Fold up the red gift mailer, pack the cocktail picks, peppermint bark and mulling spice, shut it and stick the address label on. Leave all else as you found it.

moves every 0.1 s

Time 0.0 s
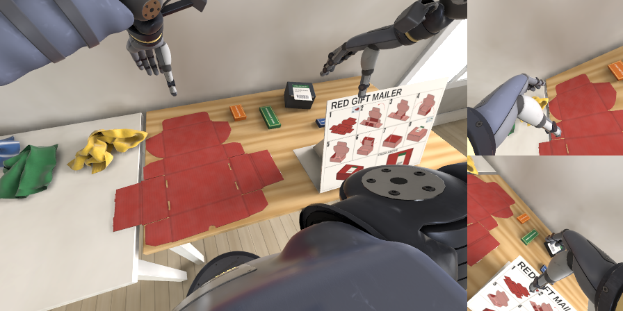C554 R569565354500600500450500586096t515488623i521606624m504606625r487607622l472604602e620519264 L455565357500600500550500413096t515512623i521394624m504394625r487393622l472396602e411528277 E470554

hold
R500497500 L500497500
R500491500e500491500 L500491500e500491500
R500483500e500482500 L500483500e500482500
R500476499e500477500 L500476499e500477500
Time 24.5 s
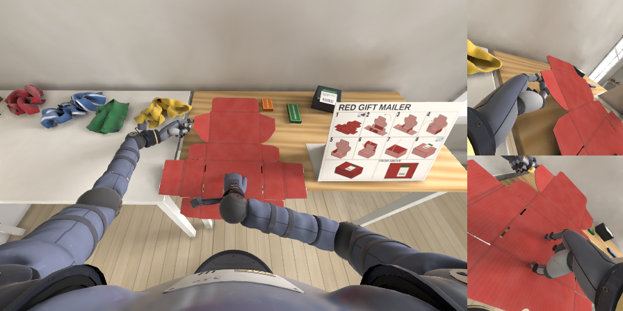C555 R495656317500600509503491600035t529524625i528607624m505540564r490537559l478537556e573625268 L454645377592537486479514403000t533422595i528390622m505460564r490462558l478463554e414611287 E500555

R501505506478500500500t490502500e492496514 L499500502
R502505506479500499500t486503500
R503506505481500499500t486503500 L500499501i502499499
R503507503483500499500 L501499501500500500500
R503510502486500499500t504500500 Li503499499
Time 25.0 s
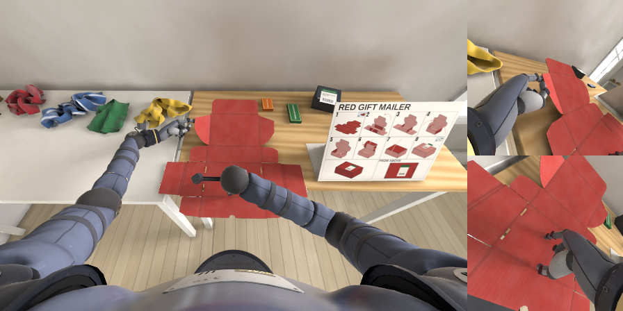C555 R495653319498599483503517598032t514527625i527608623m505540564r490537559l478537556e569623275 L454645377592537486480514403000t533422595i527390621m505460564r490462558l478463554e414611287 E500555

Rt509499500
Rt509499500
Rt505499500
hold
Rt509544478i502503497l500501499 L499497499501502500500
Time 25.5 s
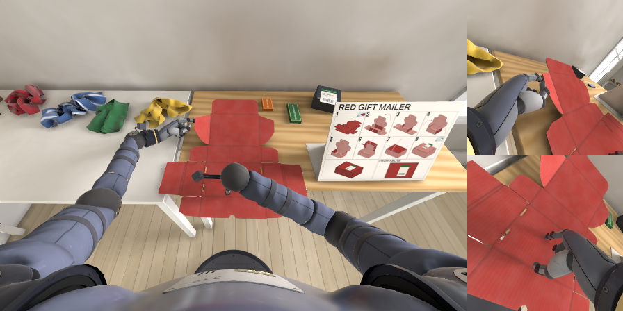C555 R495653319497598482503518598031t525528624i527607624m505540564r490537559l478537556e569623275 L454644377592537486479514403000t533422595i528390621m505460564r490462558l478463554e414611287 E500555

R503514499t508548476 L496490493501507500500i503500500
R503515498494499498500t505538477i503503497l500500499 L494486488502511500500
R503515497495499498500t502516486 L494485486504513500500
R504515497495500498500i503502499 L494488486505514501500
R504514497495500498500t500504495i503503499 L493492487506515501500i501503501
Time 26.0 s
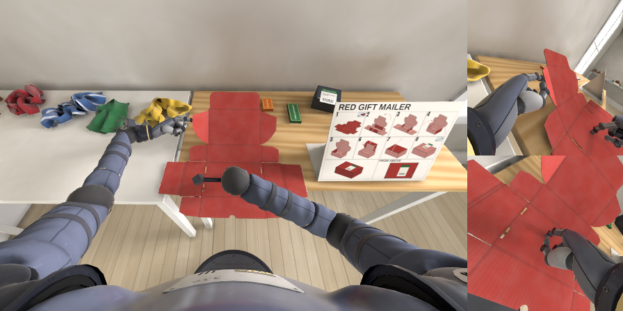C555 R496654318497599485503515599000t533576597i529611620m505540564r490537559l478537554e570623274 L451637369587540470460520410000t533422595i530388620m505460564r490462558l478463554e410608288 E500555

R503514498496499498500t500502497i503503499 L494496488508515503500i501503502
R503514499496499498500 L496498490511514505500i501504502
R503514499496500498500 L497499491513513507500
R503514499496500498500 L497499492514512508500i500504501
R502514498496500498500i502501501 L498500493515511507500
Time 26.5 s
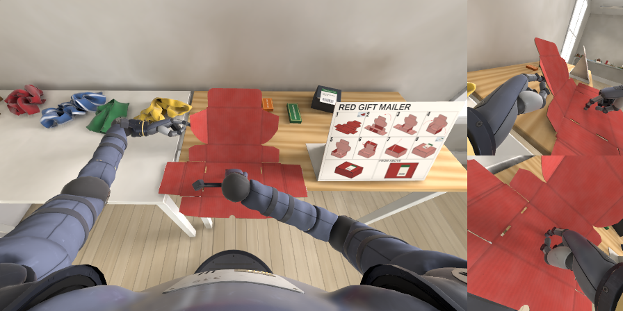C555 R496655317498599490503510599000t533577595i530613619m505540564r490537559l478537554e571624272 L448636363573556462438532428000t533422595i529390621m505460564r490462558l478463554e409604291 E500555

R502514499496500498500i501500501 L499501493515511506500
R503514499496500498500i501498502 L501503494515511504500e496497500
R503514500496499498500i501495502 L502505494515512502500
R503514500497499498500i501494503 L503507495515512500500
R503515499497500498500i500493503 L505509495515513499500i502502501
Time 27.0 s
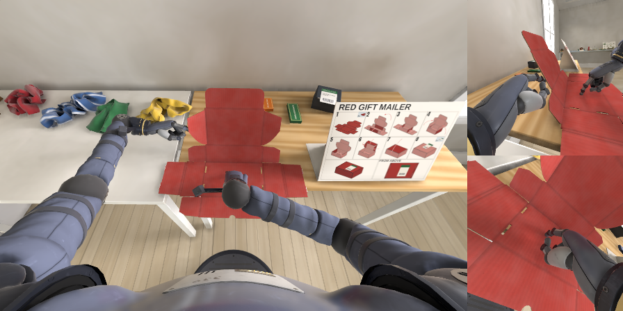C555 R496656316498600496502504600000t533577595i530614620m505540564r490537559l478537554e572624271 L448638359563570466425546453000t533422595i528391621m505460564r490462558l478463554e408602292 E500555

R502515498498500498500i500492503 L507510495516512498500
R502515499498500498500 L510510496517510497500
R502515498498500498500i500490504 L512511497517509497500
R502515498499500498500 L514511497517508496500i503500500
R503516498500500498500i500489504 L517511498517508497500i503499499
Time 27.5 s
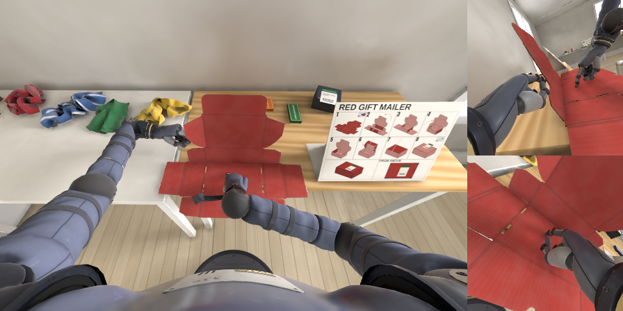C555 R496658316498600506503494600000t533577595i530615619m505540564r490537559l478537554e573625268 L454643357563575478422560482000t533422595i528392622m505460564r490462558l478463554e412603293 E500555

R503516498500500497500i499488505 L518510499516509500500
R502516498500500497500i499487505 L518509499514510504500i503498499
R502516497501500498500e502500498 L516509498511511506500
R503516497502500498500i499486505 L515510496507511507500
R503516498502499498500i500485505 L516511495504509510500i501497499
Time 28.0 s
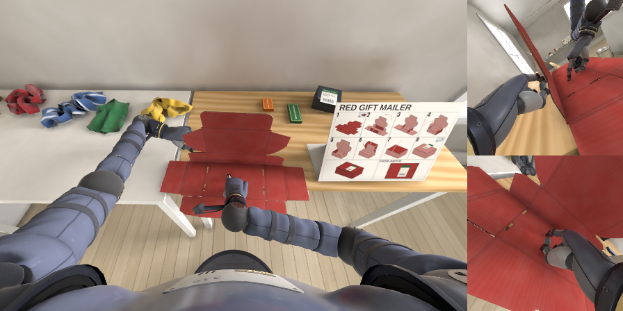C555 R497660316499598519504481598000t533577595i527614620m505540564r490537559l478537554e576626266 L461647356554582484418556509000t533422595i531393622m505460564r490462558l478463554e417603295 E500555

R502516498502499498500i501484505 L513510492502506511500i500495499
R501516497503499498500i502483505 L507507487501503510500i500496499
R500515496503499498500i501482506 L501505484500501508500
R500514496503499498500 L500504482500500507500i502498499
R501513496502499498500i501481506 L500504483501499507500
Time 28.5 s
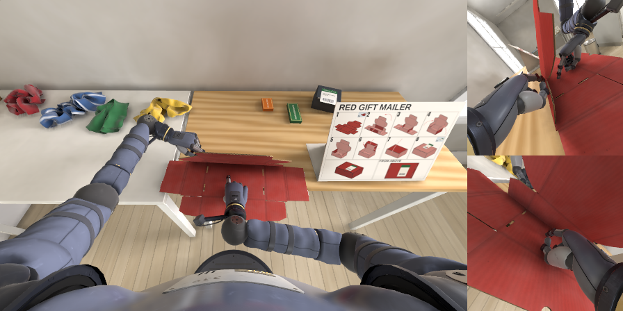C555 R496663315500594534504466594000t533578594i528615620m505540564r490537559l478537554e576627262 L463650348541590483411543513000t533422595i528388621m505460564r490462558l478463554e413608288 E500555

R501512496501499498500i501480506 L500504484501499507500e484507482
R500511497499499498500i500478506 L499505487501499506500i502500500
Ri500479506 L499505490500499504500i502501500
Rt500498503i500478506 L499505493
R501510497i500477506 L499505496i503502500
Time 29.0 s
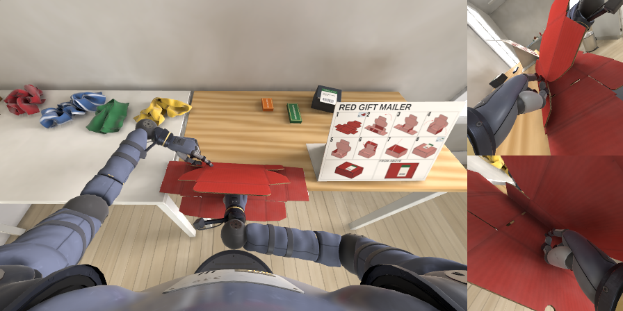C555 R496663315500593537504463593000t533579593i529613620m505540564r490537559l478537554e576627261 L462651343534593485407536512000t533422594i528387620m505460564r490462558l478463554e407611281 E500555

Ri499477506 L500505497i503504501
Rt500498503i499477506 Li503505502
R501510497496499498500t500497503i499476506 L500504498i504505502
L500504498i504506502
Rt500497503i499476506 Li504507502
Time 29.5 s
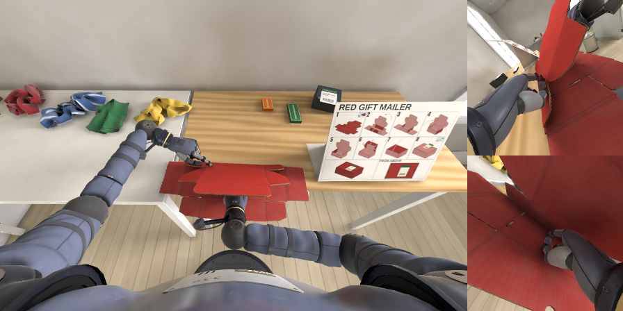C555 R496663315500593538504462593000t533578594i529611621m505540564r490537559l478537554e576627261 L462652343535592485408537511000t533421594i528387620m505460564r490462558l478463554e407611281 E500555

Lt500501500i504507502
Ri498476505
Ri498476505
Ri498475505 Lt500501501i504507503
hold
Li503509503
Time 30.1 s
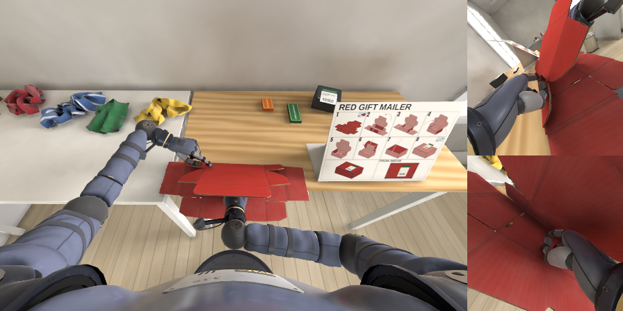C555 R496663316500593538504462592000t533578595i529610621m505540564r490537559l478537554e576627261 L462652343535592485408537511000t533422594i529388620m505460564r490462558l478463554e407611281 E500555

Lt500501501
R501512497 Lt500500501i502510503
hold
Li502510503
hold
Li502510503
Lt500500499i501511503
Ri498477505
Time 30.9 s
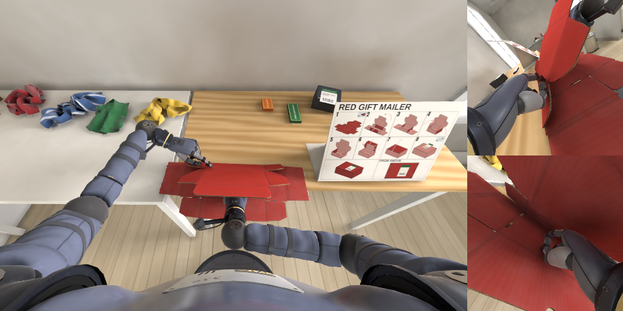C555 R496663316500592538503462592000t533578595i529610621m505540564r490537559l478537554e576627261 L462651343535592485408537511000t533422594i529389621m505460564r490462558l478463554e407611281 E500555

Li501511504
hold
hold
Rt500499502
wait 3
Ri497477505 L499502502
L499499507500503503500
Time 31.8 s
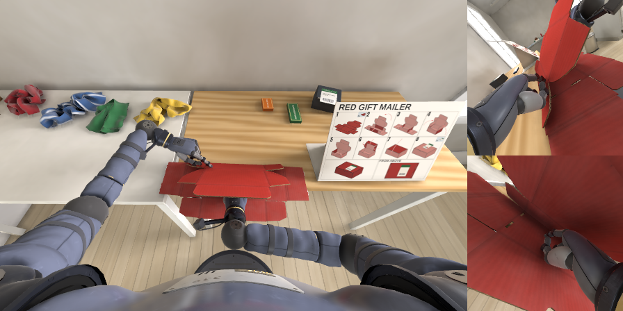C555 R496663316500592538503462592000t533578595i529610621m505540564r490537559l478537554e576627261 L462651343535592485408537512000t532422594i529390622m505460564r490462558l478463554e407611281 E500555

R501511497t500498501 L499496514499504503500
R501511497494500498500 L500494518497505503500i500508502
R501510497493500498500 L501494520495505502500i499507501
R501509497491499498500i498477506 L502495521494506502500i499504501
R502508498490499499500t501499501 L502498520493505502500i499502500
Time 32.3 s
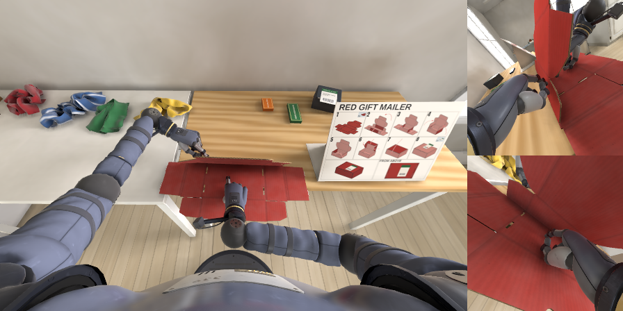C555 R496662316500593536503465593000t532577595i528610621m505540564r490537559l478537554e576627262 L463648351530592475408535517000t532422594i529401624m505460564r490462558l478463554e416603295 E500555

R502507499489499499500t501500500i499476506 L501499518494504502500i500499500
R502507499488500498500t500501499 L499501516495501501500i500497499
R501507499487500498500i499478505 L497503514497497500500i500496499
R501507500487499498500e498497508 L496504511498494500500i500492497
R502507500487499498500e499497509 L494505509499493500500i500495499
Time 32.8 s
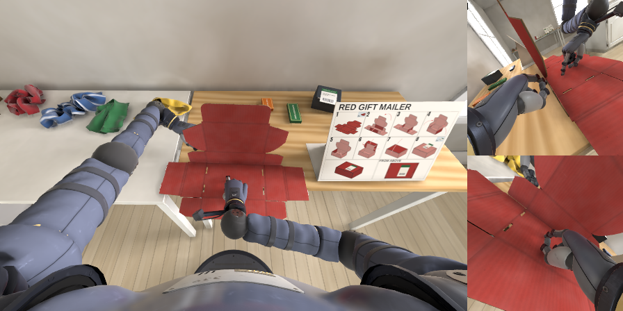C555 R496660316499597525503475597000t533577595i528608622m505540564r490537559l478537554e575626264 L462649358530590468407535513000t532422594i528397623m505460564r490462558l478463554e428590308 E500555

R502508499488499498500i499479504 L493505509501492501500i500494498
L492505508503491503500i500496499
Ri499480504 L493503505503492503500
R501512497493500498500i499481504
Ri499482504
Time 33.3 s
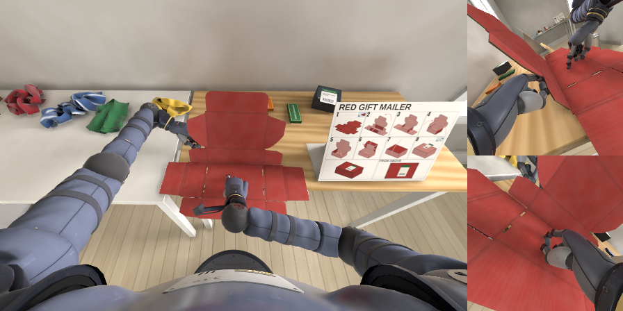C555 R496659316499598520503480598000t533577595i529607622m505540564r490537559l478537554e575626266 L459650361531592475405532503000t532422594i528390621m505460564r490462558l478463554e421595303 E500555

hold
Ri499483504
hold
Ri499484503
L499502502
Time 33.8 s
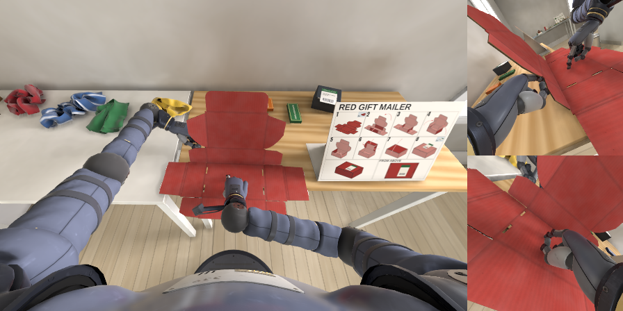C555 R496659316499598519504481598000t533577595i529608622m505540564r490537559l478537554e575626265 L459650361531592475405532503000t532422594i528390621m505460564r490462558l478463554e421595303 E500555

Ri499484504
hold
hold
R501512499494500498500i499484504 L492505499501495502500
R500511499494501498500 L484509497502490505500
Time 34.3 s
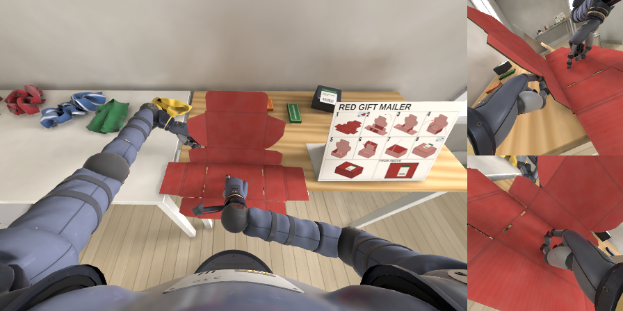C555 R496659316499598519504481598000t533577595i529609622m505540564r490537559l478537554e574626265 L458651361530592476405531501000t532422594i528390621m505460564r490462558l478463554e419597301 E500555

Ri499485504 L478510496502488507500
R500512498494501498500 L478509497501490509500t500500501
R502512499494500498500 L478507498499494511500
Ri500485504 L479505498497498512500
R503511499494498498500 L481503495496500511500
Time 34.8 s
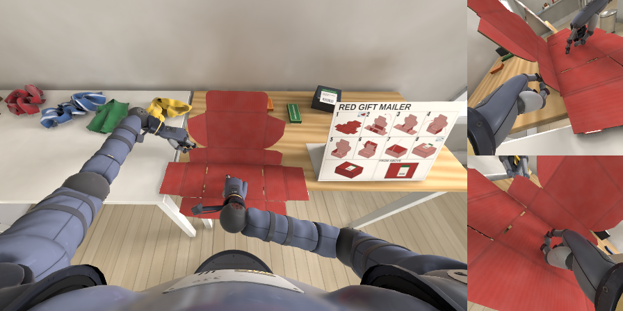C555 R496659316499598519505481598000t533577595i528609622m505540564r490537559l478537554e574626265 L446654359516597480402514487000t533422595i528390621m505460564r490462558l478463554e408601293 E500555

R503511499494497498500i500486504 L486502490497500508500
R503511499494496497500 L491500479500495504500e473508472
R504511499494495497500 L497498468504490500500
R504511500494494497500 L504498461507487497500i501500500
R505511500494492497500i500486504 L511498461508486496500
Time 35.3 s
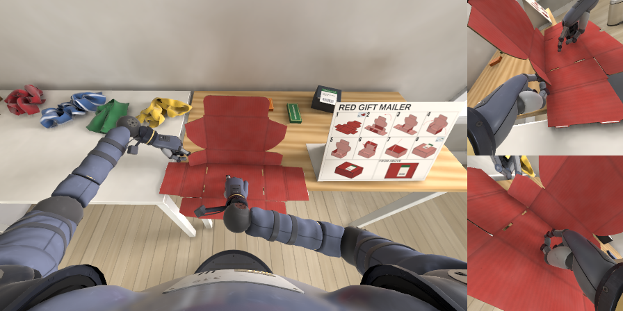C555 R497660316499598519499481598000t533577595i528609622m505540564r490537559l478537554e577625266 L443654346513598485404509475000t533422595i528390621m505460564r490462558l478463554e394606275 E500555

R506511500494490497500i500487504 L519498467506487497500
R507511501494490496500i501487504 L526497474504488498500
R508511501494489496500 L531496485503490498500i502500500
R508511502494487496500 L533496495503492498500
R508511503494485496500 L531499503502494498500
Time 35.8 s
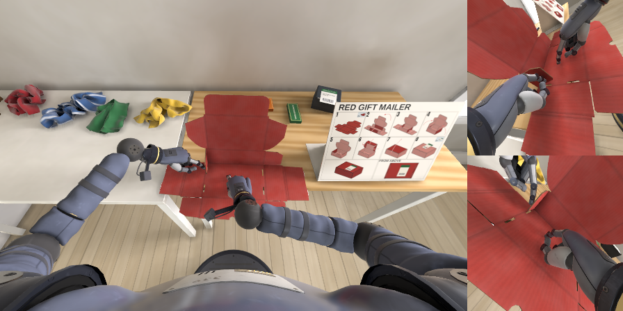C555 R499659317499598519480481596000t533577595i528610622m505540564r490537559l478537554e585622268 L456652335518598497411515456000t533422595i529391622m505460564r490462558l478463554e389611259 E500555

R509511504494485495500e519485513 L528503508501495498500
R509511504495484495500i502487503 L522505513501497499500i501498499
R510511505495482495500 L517506516
R510511505495481494500 L512507517500499499500i500498499
R509511506495480494500i503487503 L509508514
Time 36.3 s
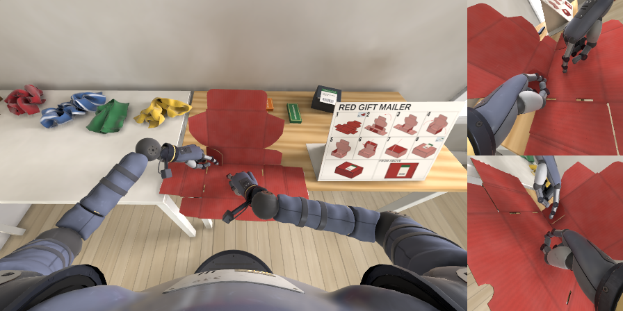C555 R503659320497598519452482586000t533577595i528609621m505540564r490537559l478537554e596613272 L467654341520598499414518452000t533422595i530391621m505460564r490462558l478463554e397615263 E500555

R509511506496480494500 L505506509500500500500i499498499
R508511506496480494500i503487504
R507511506497480493500i503486504 L498501500
R507511507497480493500i504486504 L497499498
R506511507497480493500i504487504e506474523 L493496493i499500500
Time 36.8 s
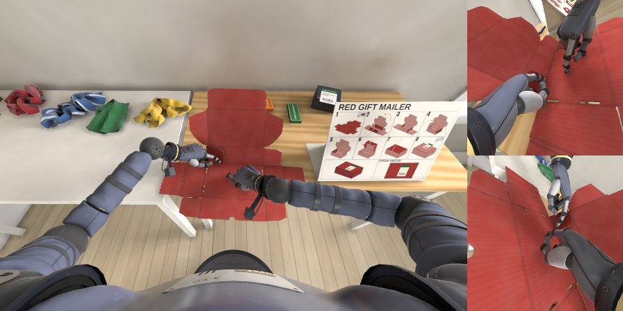C555 R506659324495598521425483564000t533577595i527610621m505540564r490537559l478537554e604602278 L468655342520598499414518452000t533422595i529389620m505460564r490462558l478463554e398616265 E500555

R506511507497480494500i505487504e504472525 L489494488i499500501
R505511507498480493500 L486494487i499501501
R503511507499479493500 L486496489500501500500
R503511507499479493500 L486499491499502501500
R502512507499480493500i506486504 L486499495499503501500
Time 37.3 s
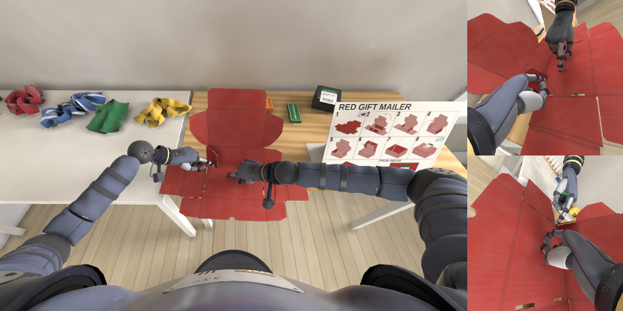C555 R508658329491597521407484534000t533577595i527610621m505540564r490537559l478537554e606588289 L462652336520598499413517453000t533422595i528390621m505460564r490462558l478463554e392613259 E500555

R501511506499480493500 L485499499499503501500
R501511506500481493500i507487503 L483499502499503501500
R502511504500487493500 L476500505498504501500
R502512501499493493500 L473500506497504500500
Ri507487503 L482499504498503500500
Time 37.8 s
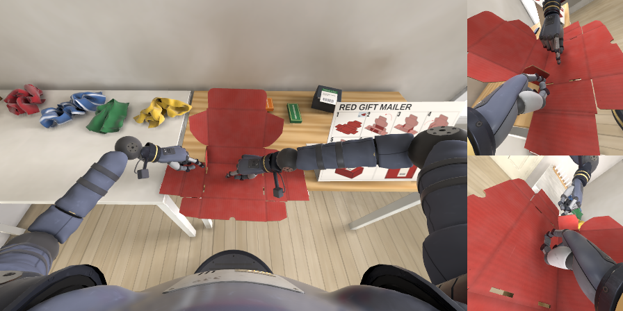C555 R508658333486597521402484510000t533577595i528609621m505540564r490537559l478537554e601571301 L452652336518598495410515458000t533422595i528390621m505460564r490462558l478463554e388609259 E500555

hold
R503512496
hold
hold
hold
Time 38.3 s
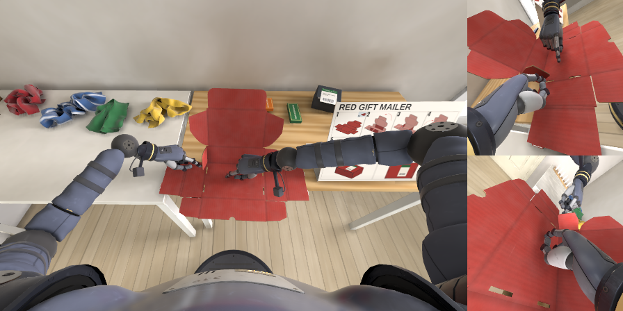C555 R508658333487597521402484510000t533577595i528610621m505540564r490537559l478537554e600570302 L450651336518598495410514459000t533422595i528390621m505460564r490462558l478463554e388609260 E500555

hold
Re500513496
Re504522490
R502512495i506487504e505529486
Re504531484
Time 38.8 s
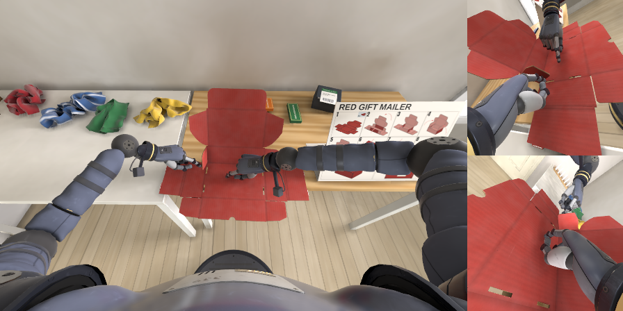C555 R508658333487597521402485510000t533577595i529610622m505540564r490537559l478537554e603576298 L450651336518598495410514459000t533422595i528390621m505460564r490462558l478463554e387609260 E500555

Re502531483
Re500531483
Re498532482 L499501501
Ri506488503e497532481
Re494531482
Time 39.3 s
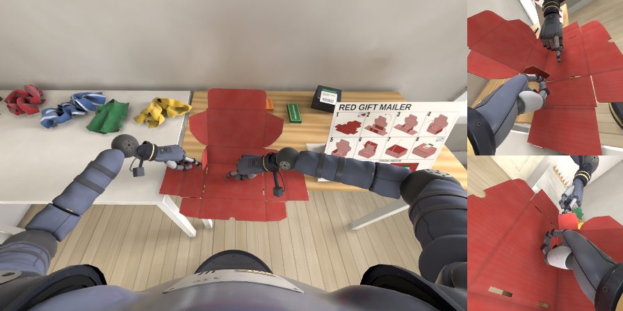C555 R508658333487597521402485510000t533577595i529610622m505540564r490537559l478537554e605591288 L450651337518598495410514459000t533422595i528390621m505460564r490462558l478463554e388609260 E500555

Ri506488503e492531481
Re490530481
Re488530480
Ri506488503e485530480
Re483530479
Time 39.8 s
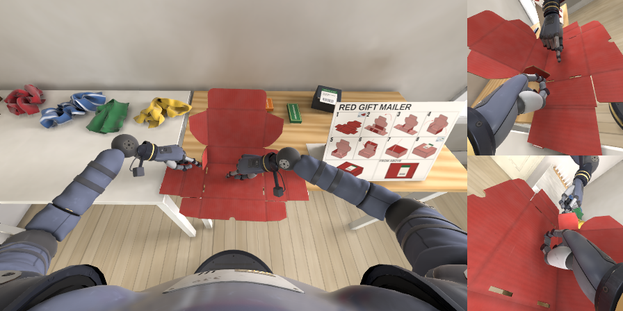C555 R508658333487597521402485510000t533577595i529610621m505540564r490537559l478537554e601606277 L450651337518598495410514459000t533422595i528390621m505460564r490462558l478463554e388609260 E500555

Re482527481
hold
hold
hold
Ri505487503 L499498487496497497500
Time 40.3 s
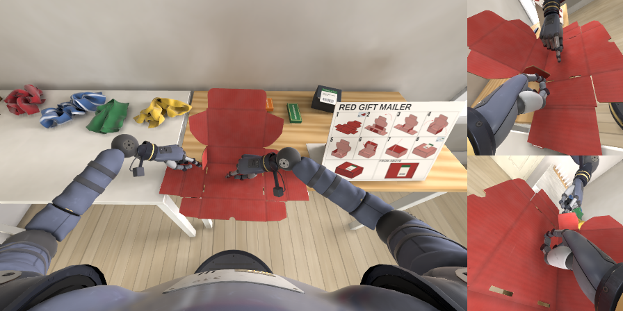C555 R508658333487597521402485511000t533577595i529611621m505540564r490537559l478537554e597612271 L450651336518598494410514459000t533422595i528390621m505460564r490462558l478463554e388609260 E500555

L497496473491493494500
L497496464488490492500
L498496461487489491500
Ri505486503 L499497460488489490500
L500499460488489489500
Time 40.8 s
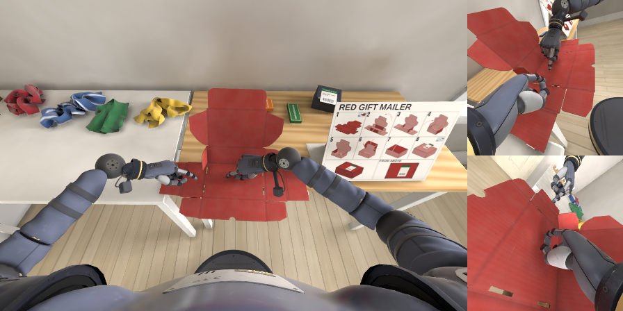C555 R508658333487597521402485511000t533577595i529610621m505540564r490537559l478537554e597612271 L450649316536591479422517440000t533422595i528390621m505460564r490462558l478463554e380606244 E500555

L502502460489488488500
Ri505485504 L504503461489488488500
L507504461490488487500
L509504462491488487500
Ri504485504 L511504463492487487500
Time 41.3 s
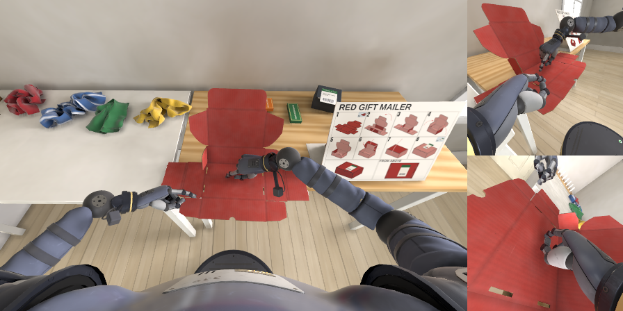C555 R508658333487597521402485511000t533577595i529610621m505540564r490537559l478537554e597612271 L454649295561576475442520421000t533422595i528390621m505460564r490462558l478463554e378601221 E500555

L512504464493487487500
Ri504484505 L513505466494487486500
L515508469495487486500
Ri504485505 L518516471497487486500
L520525474498487486500
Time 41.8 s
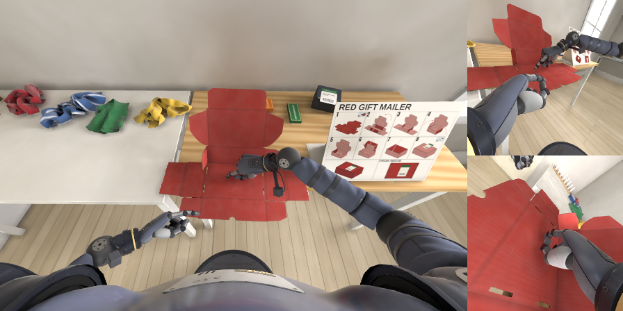C555 R508658333487597521402485510000t533577595i529610622m505540564r490537559l478537554e597612272 L463654278582555488469525408000t533422595i528390621m505460564r490462558l478463554e391603196 E500555

L520531479498489487500
L520534486498491489500
Ri505485503 L518534494499493492500
L515532501499495494500
Ri505486503 L511522509e514515511
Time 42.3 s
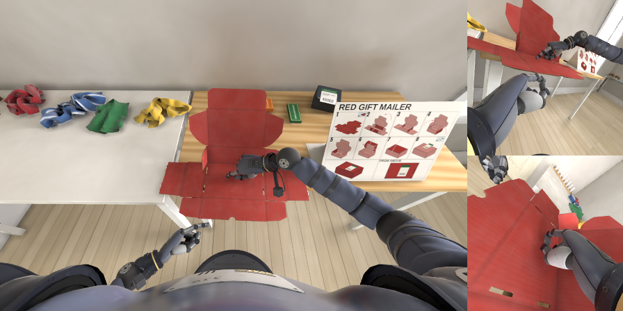C555 R508658333487597521402485510000t533577595i529610621m505540564r490537559l478537554e597612272 L472670274591541499487526404000t533422595i528390621m505460564r490462558l478463554e415613188 E500555

L509510514e503511513
L505501516e498507511
L504494514500500500500e497503507
L502482509e491496500
L500472505i501500500
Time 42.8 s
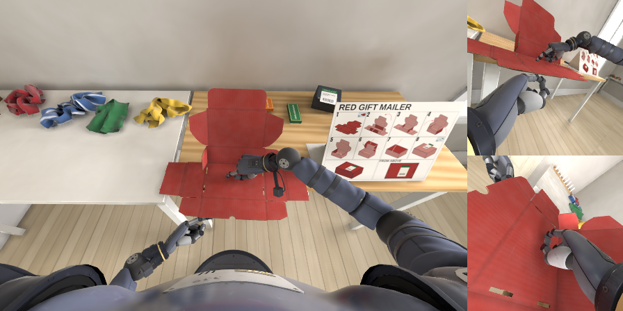C555 R508658333487597521402485510000t533577595i529610621m505540564r490537559l478537554e597612271 L475667280591541499487526404000t533422595i527391622m505460564r490462558l478463554e414616193 E500555

L498469506
L497471510
L497475514500501500500
L496478518499502500500i502498499
L496481523498503501500
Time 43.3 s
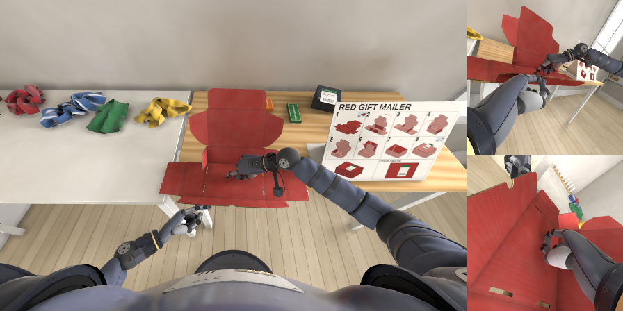C555 R508658333487597521402485510000t533577595i529610621m505540564r490537559l478537554e597612272 L474653286591541496485524404000t533422595i528394623m505460564r490462558l478463554e405613194 E500555

L495484526497503503500
L496488527496503506500i502495498
L496490528494504509500e460490545
L496492528493505512500i501494497e455483555
L496494528492506514500i501493497e460481559
